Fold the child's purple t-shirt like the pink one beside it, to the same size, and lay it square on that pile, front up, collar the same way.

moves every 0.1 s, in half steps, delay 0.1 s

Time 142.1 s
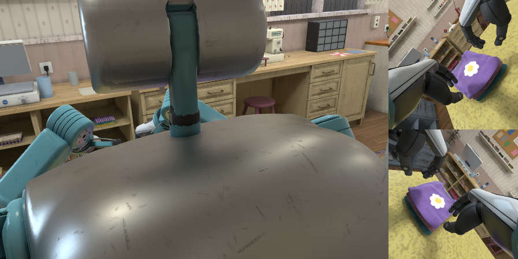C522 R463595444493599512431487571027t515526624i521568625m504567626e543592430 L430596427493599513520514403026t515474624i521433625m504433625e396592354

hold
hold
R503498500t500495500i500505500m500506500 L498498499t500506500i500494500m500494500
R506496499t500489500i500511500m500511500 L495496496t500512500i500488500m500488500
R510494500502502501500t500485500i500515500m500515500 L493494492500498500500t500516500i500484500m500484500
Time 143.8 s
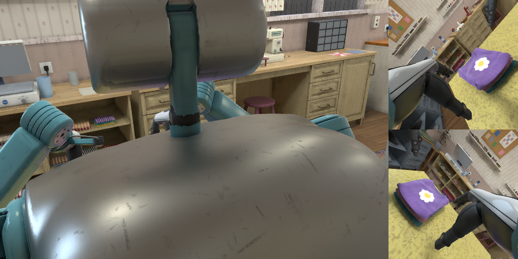C522 R476587445490598518437480575096t515488623i521606624m504606625e552590431 L422587417491598518526519405096t515512623i521395624m504394625e390591348

R523486500 L486486482e478482483
R522486501502504501500 L486486482503496500500e479482484
R523486502502504501500e522484507 L485486484503496500500e479482484
R522486501503504502500e528478509 L485486484502496501500e479482484
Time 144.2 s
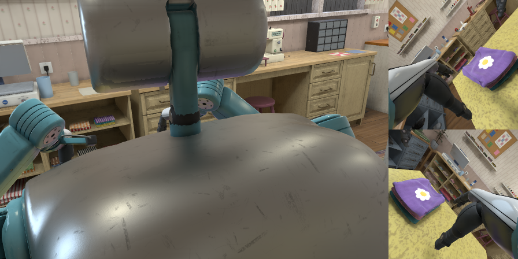C522 R482584446489597520440478577096t515488623i521606624m504606625e557587432 L418584413490597520529522407096t515512623i521395624m504394625e385586344

R522486501e528478506 L485486484503496502500e479482484
R522488501502502501500e525482504 L486486485e480482483
R519488502502504501500e525482504 L486488485502498501500e482482484
R516488502502504501500e522480504 L490488487503498500500e484482485
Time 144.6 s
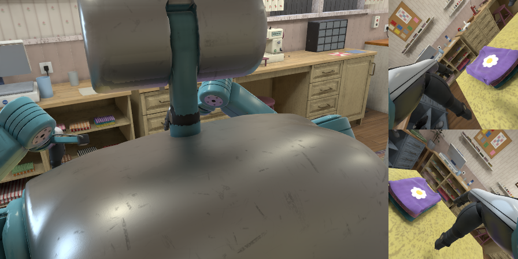C522 R486581446488597522442475578096t515488623i521606624m504606625e563583433 L415581409488597522531524408096t515512623i521395624m504394625e381582341

R514490501502502501500e520484503 L491492488e485482486
R512494501e514490501 L492494491500498500500e487482488
R509496502 L494496495e489484492
Le494490495
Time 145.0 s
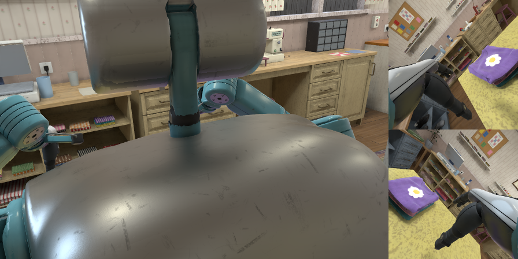C522 R489579447488597523443474578096t515488623i521606624m504606625e566581433 L413579408488597522532525409096t515512623i521395624m504394625e378579338

R500500500500502500500
L500498500
hold
hold
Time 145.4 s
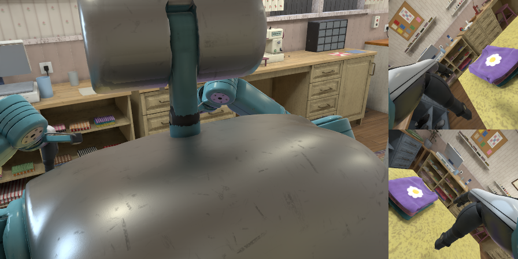C522 R489579447488597523444474579096t515488623i521606624m504606625e566581433 L413579407488597522532525409096t515512623i521395624m504394625e377578338

hold
hold
hold
hold
